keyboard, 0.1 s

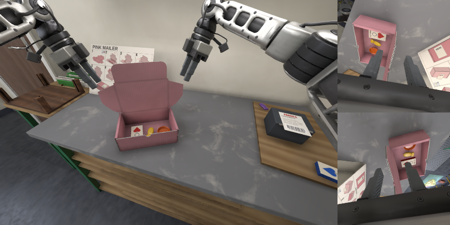R 63 188 462, -35 93 -9, 19 -3 -98, 44. L -262 193 411, 37 93 5, -20 3 98, 44. Base. Head -11 39. Camera 1217, 0 63 78, 100 0 0

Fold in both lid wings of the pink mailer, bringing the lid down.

-
